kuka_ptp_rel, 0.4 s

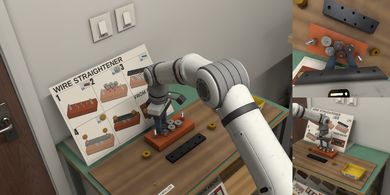R joints 36 48 71 0 61 -40, 599 -390 51, 0 0 -100, -7 100 0, 35. Torso joints 436. Camera 147 405 825, 44 -69 -57, -88 -47 -10

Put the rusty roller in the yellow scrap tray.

PTP_REL {A1 0.00, A2 -0.25, A3 -0.06, A4 0.04, A5 0.31, A6 -0.01}
GRIP(19.7)
